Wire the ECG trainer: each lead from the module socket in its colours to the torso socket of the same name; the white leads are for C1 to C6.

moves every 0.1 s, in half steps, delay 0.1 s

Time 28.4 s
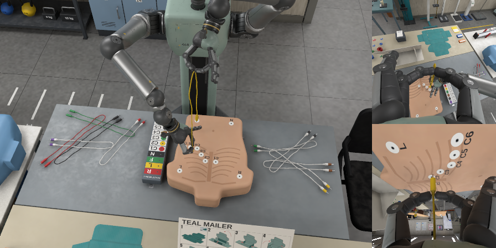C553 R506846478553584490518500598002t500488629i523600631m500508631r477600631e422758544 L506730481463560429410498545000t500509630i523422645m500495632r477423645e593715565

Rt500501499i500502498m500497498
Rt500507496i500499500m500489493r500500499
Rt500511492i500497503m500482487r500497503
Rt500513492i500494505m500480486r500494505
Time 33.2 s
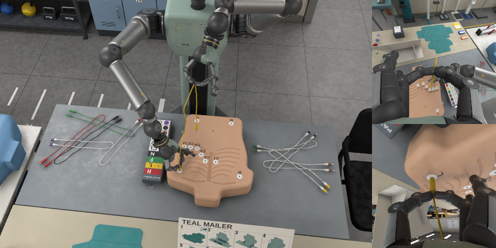C553 R491859460547583471557497582001t500489630i523578645m500508632r477577645e419769542 L506748481463560429411498545000t500509630i523422645m500495632r477423645e599721561

R499518502
R499520504
R499524504
R499528504
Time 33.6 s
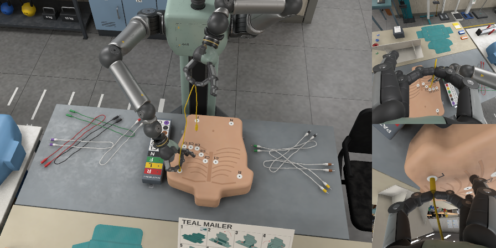C553 R491859460547583470557497582001t500489630i523578645m500508632r477577645e419770542 L506748482463560429411498545000t500509630i523422645m500495632r477423645e599721561

R499532504
R499536504
R499542504
R500546506
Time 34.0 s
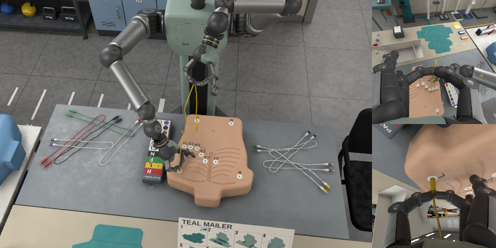C553 R491860460547583470557498582001t500489629i523578645m500508631r477577645e419770542 L506748482463560429411498545000t500509630i523422645m500495632r477423645e599721560

R500502498500500500500
hold
hold
hold
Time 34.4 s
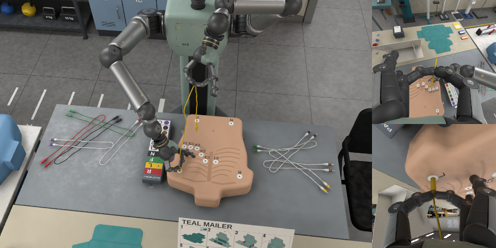C553 R491859459548583470557497582001t500490630i523578645m500508631r477577645e418770542 L506748481463560429410498545000t500509630i523422645m500495632r477423645e599721560

hold
hold
hold
R500498502
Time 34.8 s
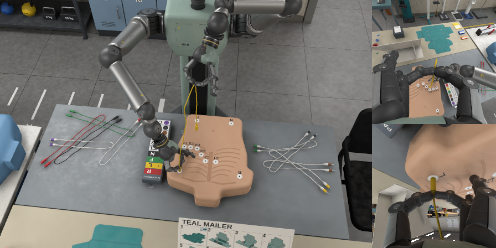C553 R491859459548583470557498582001t500490630i523578645m500508632r477577645e418770542 L506748481463560429410498545000t500509630i523422645m500495632r477423645e599721561

hold
hold
hold
R500498502
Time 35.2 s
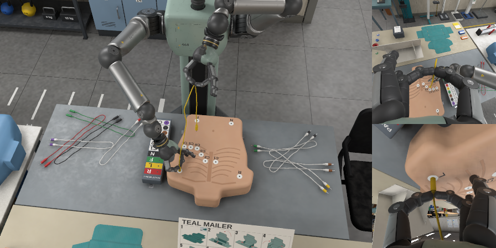C553 R491859460547583470557498582001t500490630i523578645m500508632r477577645e418770542 L506748481463560429410498545000t500509630i523422645m500495632r477423645e599721561

hold
hold
hold
Rt500524479m500464464r500501500
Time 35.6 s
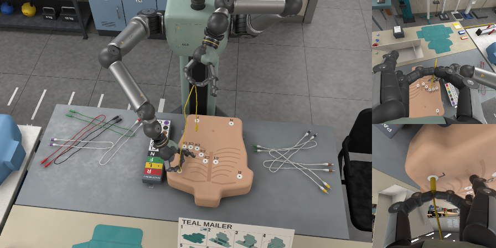C553 R491859460547583470557498582001t500490630i523578645m500508632r477577645e418770542 L506748481463560429410498545000t500509630i523422645m500495632r477423645e599721561

Rt500517486i500507497m500472476r500508497
Rt500504495i500514492m500491492r500517491
R500498502t500495499i500519489m500505498r500521486
Rt500494499i500514491m500508498r500516488
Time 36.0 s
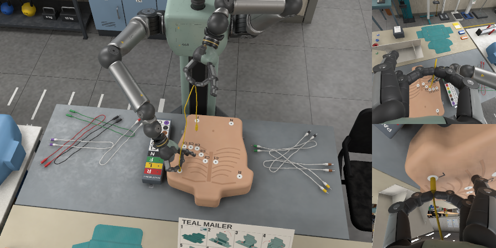C553 R491859460548583470557498582001t500489630i523586641m500508631r477588640e418770542 L506748481463560429410498545000t500509630i523422645m500495632r477423645e599721561

Rt500493500i500511492m500509500r500511492
Rt500496500i500508494m500506501r500506495
Rm500502501
R499496504t500499500
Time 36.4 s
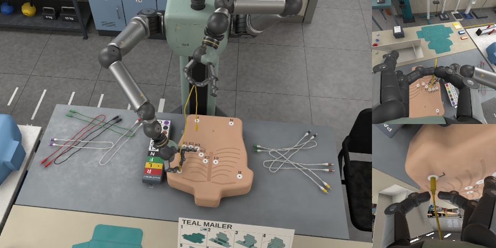C553 R491859460548583469557498582015t500483629i523601631m500516630r477602630e418770542 L506748481463560429410498545000t500509630i523422645m500495632r477423645e599721561

R491484515t500496500m500503500
R486466526
R487448538500502500500m500503500
R497432552500506500500
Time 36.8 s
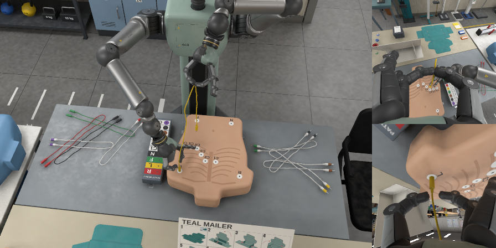C553 R489854463547583469557498582019t500481629i523603629m500518631r477603629e413765546 L506748481463560429411498545000t500509630i523422645m500495632r477423645e599721561

R508422564500514502500
R517414570500522502500e478444536
R525408574500528502500e490438535
R529408575500534502500e503436530
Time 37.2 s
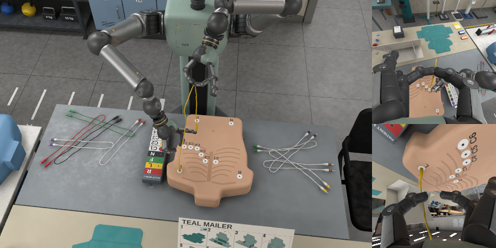C553 R491834479541583462569499572021t500480629i523603629m500519631r477603629e407753555 L506748481463560429410498545000t500509630i523422645m500495632r477423645e599721561

R534410572500538502500e520434524
R540410568502538501500e539432517
R539418558502536501500e551434514
R538428544500534502500
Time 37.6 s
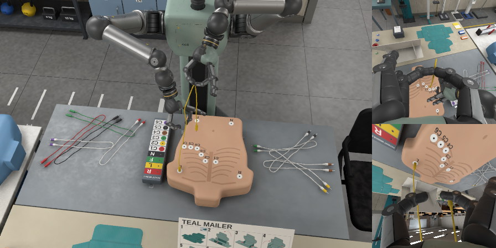C553 R498817492530583454585499553021t500480629i523603629m500519631r477603629e413738560 L506748481463560429410498545000t500509630i523422645m500495632r477423645e599721561

R531444523500528502500
R525460508500518502500
R513478501500508500500
hold
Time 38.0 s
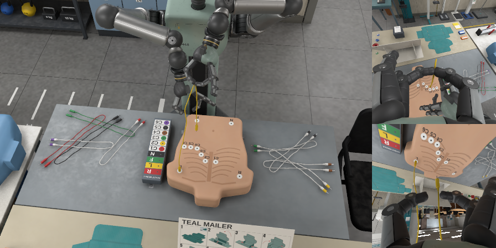C553 R504806496520584449593500537021t500480629i523603629m500519631r477603629e422731561 L506748481463560429410498545000t500509630i523422645m500495632r477423645e599721561

hold
R499500502500500500500
hold
hold
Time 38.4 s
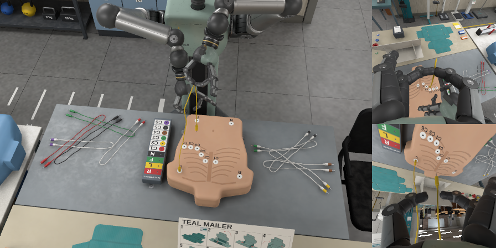C553 R504806496520584449593500536021t500480629i523603629m500519631r477603629e422731561 L506748481463560429411498545000t500509630i523422645m500495632r477423645e599721561

R509514496
R517530487
R519536479
R520532472
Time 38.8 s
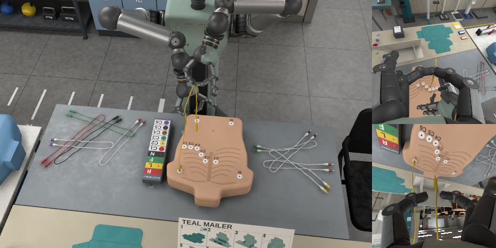C553 R506811494520584449593500536021t500480629i523603629m500519631r477603629e426734557 L506748481463560429410498545000t500509630i523422645m500495632r477423645e599721561

R517526471e528512479
R514518472e527510483
R509508479e517510485
R505504488t500503500m500498500
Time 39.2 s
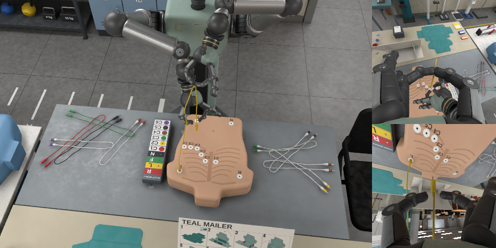C553 R510816487520584450593500536021t500480629i523603629m500519631r477603629e430736553 L506748481463560429410498545000t500509630i523422645m500495632r477423645e599721561

R503500495t500506500m500495500
Rt500506500
Rm500495500
Rt500503500m500495500
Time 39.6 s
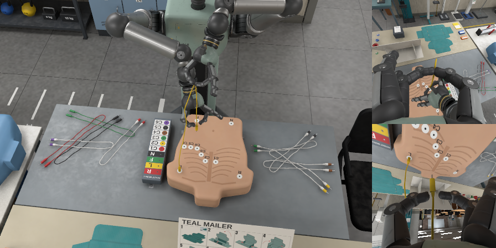C553 R511817486520584449593500536013t500484629i523603629m500515631r477603629e431736553 L506748481463560429411498545000t500509630i523422645m500495632r477423645e599721561

Rt500503500m500495500
Rt500503500m500495500
Rt500504500m500495500
Rt500504500m500495500
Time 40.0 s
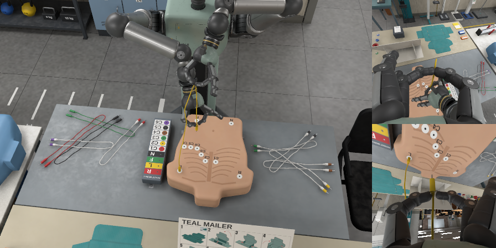C553 R511817486520584449593500536005t500487629i523603629m500509631r477603629e431736553 L506748481463560429410498545000t500509630i523422645m500495632r477423645e599721561

Rt500504500m500495500
Rt500504500
Rt500504497i500499501m500493495r500498502
Rt500508493i500496504m500486489r500495505
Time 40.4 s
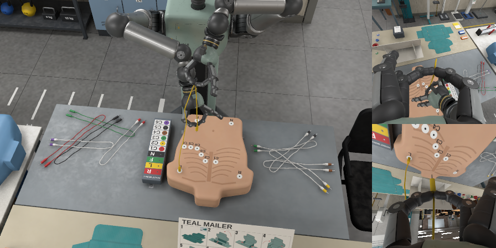C553 R511817486520584449593500536000t500489630i523603629m500507632r477603629e431736553 L506748481463560429410498545000t500509630i523422645m500495632r477423645e599721561

Rt500512490i500494505m500480484r500494505
Ri500493506r500494505
Ri500494505m500480485r500494505
Rt500513490i500494505r500494505
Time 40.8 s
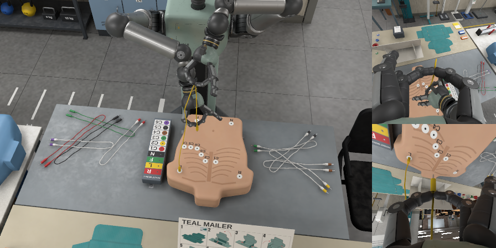C553 R511817486520584449593500536000t500489630i523597634m500507631r477597634e431736553 L506748481463560429410498545000t500509630i523422645m500495632r477423645e599721561

Ri500493505r500493505
hold
Rt500513491
Rt500509493i500502498m500486490r500503498
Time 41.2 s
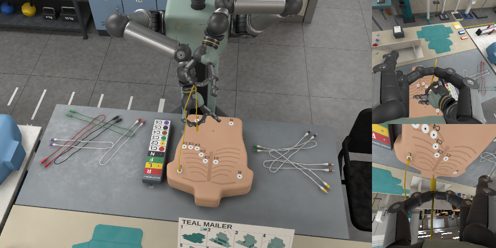C553 R511817486520584449593500536000t500489630i523590639m500507631r477589640e431736553 L506748481463560429410498545000t500509630i523422645m500495632r477423645e599721561

Rt500501497i500508494m500498496r500509493
Rt500496499i500512490m500507499r500510493
Rt500495499m500508500r500508493
Rt500494500i500507494m500509501r500507494
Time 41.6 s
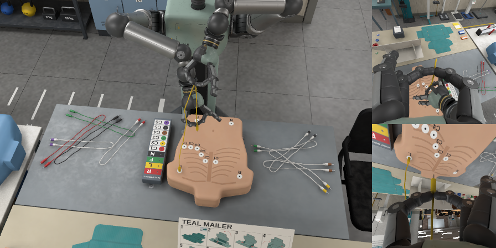C553 R511817486520584449593500536003t500488629i523597633m500509629r477597634e431736553 L506748481463560429410498545000t500509630i523422645m500495632r477423645e599721561

Rt500497500m500504501
hold
R498498507t500499500m500501500
R493490520t500495500m500504500
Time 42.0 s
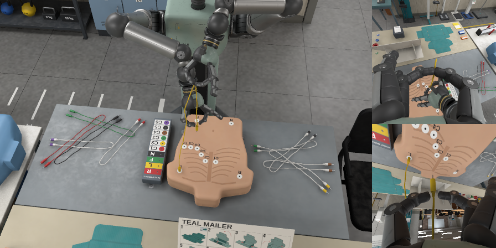C553 R510817486520584449593500536013t500484628i523603629m500515631r477602629e431736553 L506748481463560429410498545000t500509630i523422645m500495632r477423645e599721561

R486480536
R485470541
R488462534m500502500
R493474520
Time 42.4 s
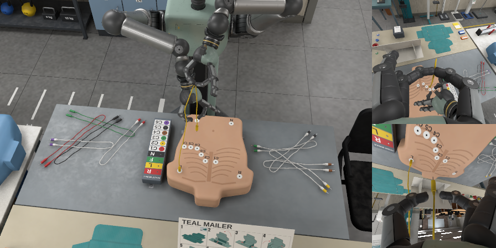C553 R508811493520584449593500536021t500480628i523603629m500519631r477602629e426733557 L506748481463560429411498545000t500509630i523422645m500495632r477423645e599721561

R498488509
hold
hold
hold
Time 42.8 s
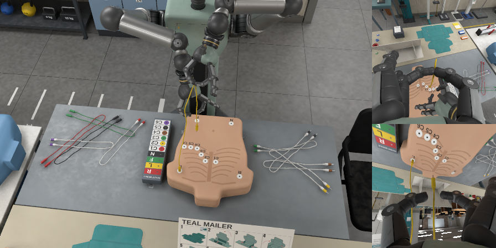C553 R507810494520584449593500536022t500479628i523603629m500519631r477602629e426732558 L506748481463560429410498545000t500509630i523422645m500495632r477423645e599721561

hold
R504514491
R511528477
R513530468
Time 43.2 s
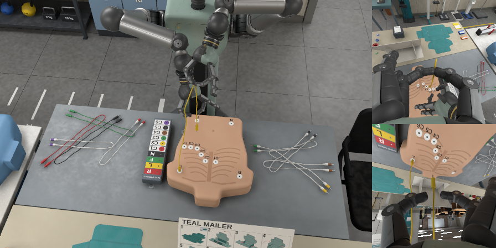C553 R508813491520584449593500536022t500479628i523603629m500519631r477602629e428734556 L506748481463560429410498545000t500509630i523422645m500495632r477423645e599721561

R513524468
R511514477
R507504486t500503501m500498500
Rt500506501m500495500e510498500
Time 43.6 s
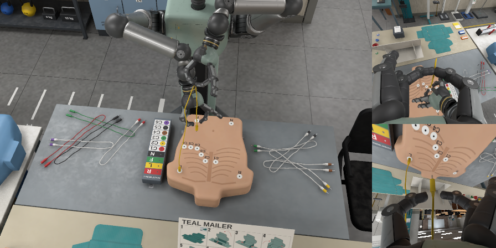C553 R511817485520584450593500536022t500479629i523603629m500519631r477602629e431737552 L506748481463560429410498545000t500509630i523422645m500495632r477423645e599721561

L499498504
Rm500495500
Rt500503500m500495500
Rt500503500m500495500
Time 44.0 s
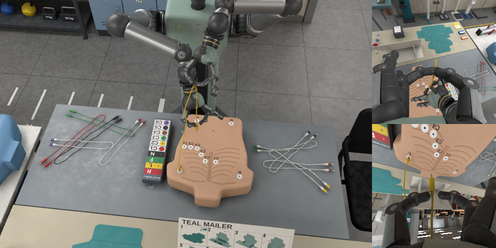C553 R511816485520584449593500536012t500484629i523603629m500514631r477602629e431736553 L506748481463560429410498545000t500509630i523422645m500495632r477423645e599721561

Rt500503499m500495500
Rt500504499m500495500
Rt500504499m500495500
Rt500504500m500495500
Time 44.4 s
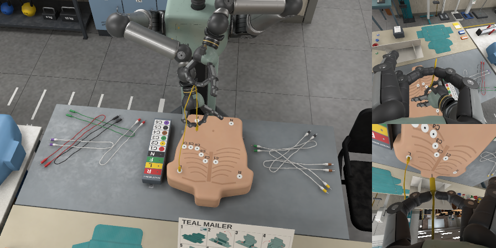C553 R511816485520584449593500536003t500488629i523603629m500508631r477602629e431736553 L506748481463560429410498545000t500509630i523422645m500495632r477423645e599721561

Rt500501499m500496498
Rt500506496i500495504m500489493r500496503
Rt500511492i500494505m500482487r500494505
Rt500513491i500494505m500480485r500494505
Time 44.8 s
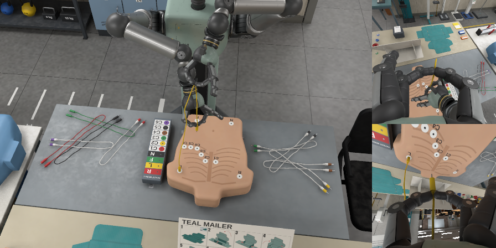C553 R511816485520584449593500536001t500488629i523600632m500507631r477599632e431736553 L506748481463560429410498545000t500509630i523422645m500495632r477423645e599721561

Ri500494505r500494505
Ri500494505r500494505
Ri500493505r500493505
Ri500493504r500493504
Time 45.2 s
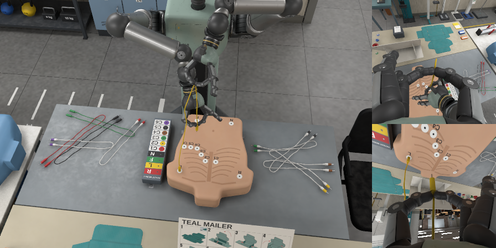C553 R511816485520584449593500536001t500489629i523594636m500507631r477594636e431736553 L506748481463560429410498545000t500509630i523422645m500495632r477423645e599721561

Ri500493504r500493504
R496498501i500493504r500493504
R477498498500498500500i500493504r500493504 L498502499504500499500
R452500491500492500500i500493504r500493504 L495508495508502498500
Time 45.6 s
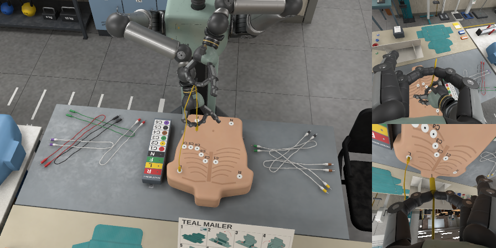C553 R510816485520584449593500537001t500489629i523586641m500507631r477585641e429737553 L506748481463560429411498545000t500509630i523422645m500495632r477423645e599721560

R431504486500482500500 L487516491511502495500
R415510480500472498500i500495502r500496502 L484524485515502494500
R400522478499460496500e398544529 L483542482517502494500
R393536477499450496500e403552532 L482560478517502496500
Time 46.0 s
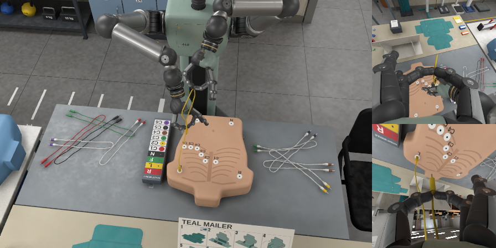C553 R495818481529584453586499551001t500489629i523579645m500507631r477579645e411743558 L504753478464568436411496546000t500509630i523422645m500495632r477423645e593722557

R397554476499446496500e419560524 L482582476517504496500
R410572477499450496500 L485598475517504496500
R430586482500462498500 L488610476516502496500
R445596487498472500500 L491616482514502497500
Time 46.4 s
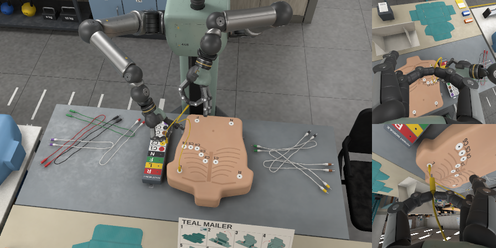C553 R473832476546582467561497579001t500489629i523577645m500507631r477579645e397756561 L500772472466577446412493547000t500509630i523422645m500495632r477423645e588729548

R463600493498484500500 L493616487512502497500
R474600496500494500500 L494614491511502495500
R483590498500498500500e498560482 L495598495509502496500
R492578500 L497580497506500499500
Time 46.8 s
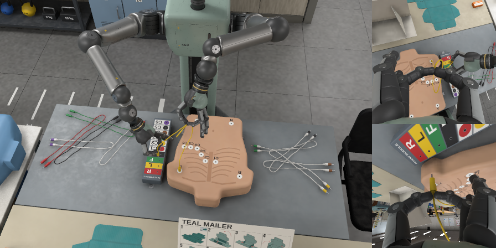C553 R466854474550582472553497585001t500489629i523577645m500507631r477579645e395768558 L498798469468583454412492548000t500509630i523422645m500495632r477423645e586738539

R499560502 L502560500504500499500
R500542502 L502542501
R500518502 L502520501502500500500
R503504503
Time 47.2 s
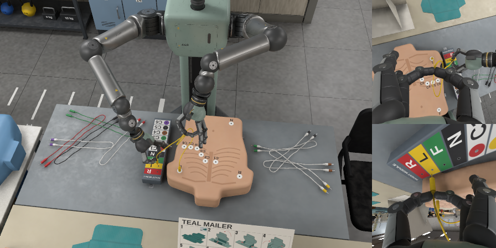C553 R464866473550582471553498585001t500489629i523577645m500507631r477579645e395774556 L497810468468584457412491548000t500509630i523422645m500495632r477423645e585743536

hold
hold
hold
hold
hold
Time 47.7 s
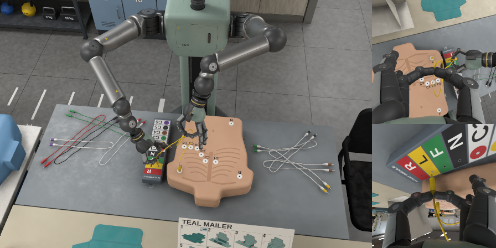C553 R465866473550582471553498585001t500489629i523577645m500507631r477579645e395774556 L497811468468585457412491547000t500509630i523422645m500495632r477423645e585743536

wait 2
R502498501 L503500503
R506500500 L502506501
R506504500 L502510501
R504504501 L502510501
R502504501 L503508503
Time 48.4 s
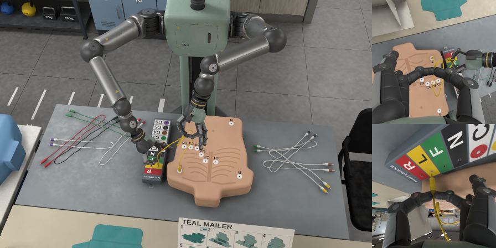C553 R465867473550582471553498585001t500489629i523577645m500507631r477579645e396775556 L497812468469585457412491547000t500509630i523422645m500495632r477423645e585744536

R503504503 L501508504
R503506503 L501508504
R500508502 L502508501
R500508502 L502506501
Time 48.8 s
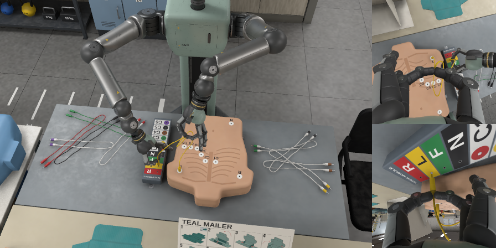C553 R466868473550582471553498585001t500489629i523577645m500507631r477579645e396776555 L497814469468585457412491547000t500509630i523422645m500495632r477423645e585745535

R500506502
R500504502
R500504502
hold
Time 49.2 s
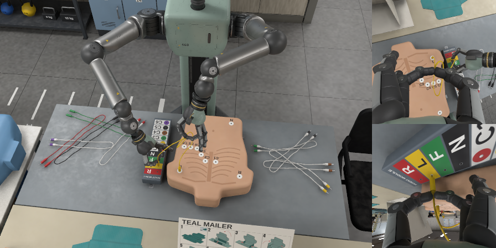C553 R466869473550582471553498585001t500489629i523577645m500508631r477579645e396776555 L497815469468585457412491547000t500509630i523422645m500495632r477423645e585745535

hold
Rt500515490i500501500m500476482
R500506502t500522483i500502499m500468470r500501499
R500510502t500523481i500501500m500466466r500500499
R500512502
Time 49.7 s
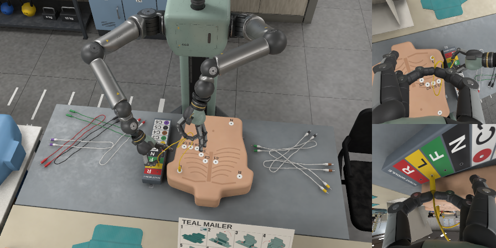C553 R466870473550582471553498585001t500489629i523579645m500508631r477579645e396777555 L497815468468585457412491547000t500509630i523422645m500495632r477423645e585745535

R500512502t500524480i500499500m500465465r500499500
R501516504
R501520504
R501522504
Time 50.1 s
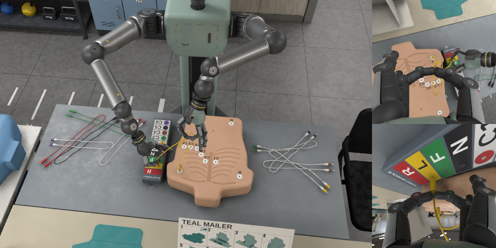C553 R466871473550581471553498585001t500489629i523578645m500508631r477578644e397777555 L497815469468585457412491547000t500509630i523422645m500495632r477423645e585745535

R501524504
R501522504
R501528504 L502500500
R501532504
